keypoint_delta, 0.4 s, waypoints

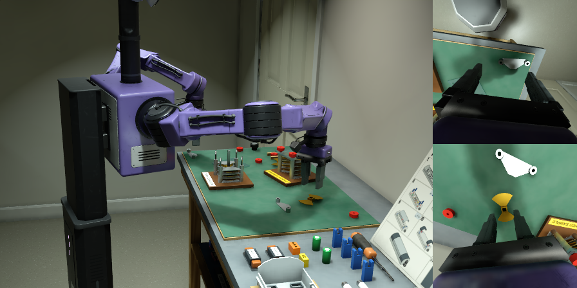R 304 599 1515, 0 100 0, -77 0 64, 38. L -75 587 1921, 0 100 -1, -17 1 99, 94. Base. Camera 673, 0 30 95, 100 -2 0

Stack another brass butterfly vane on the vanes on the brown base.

R500500500 L489515520483500499513501506 B500500500
